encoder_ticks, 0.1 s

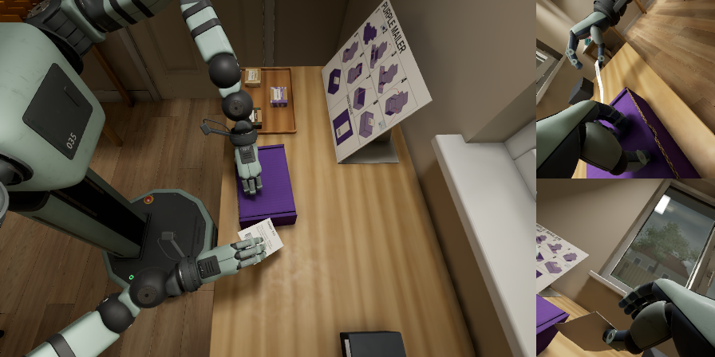R joints 46 79 92 129 -40 20 -106, 492 -224 926, 68 41 -61, 67 -1 74, 34, tips 13 16 105, 17 63 105, 3 63 105, -11 64 102. L joints 109 18 57 98 24 -10 -79, 472 -37 864, -1 1 -100, -24 97 1, 42, tips 15 -15 105, 16 -71 105, 6 -68 104, -11 -62 102. Torso joints 686. Base. Camera 526 -364 1476, 0 48 -88, 100 -1 0
2566,2951,3092,3517,1588,2275,840,34,13,16,105,17,63,105,3,63,105,-11,64,102,3285,2248,2698,3166,2321,1940,1148,42,15,-15,105,16,-71,105,6,-68,104,-11,-62,102,686,0,0,2048

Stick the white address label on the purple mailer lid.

2567,2951,3092,3516,1589,2275,841,35,12,15,105,17,63,105,3,63,105,-10,64,102,3279,2245,2694,3163,2321,1939,1146,60,15,-3,104,16,-75,104,5,-78,105,-11,-68,102,685,0,0,2048
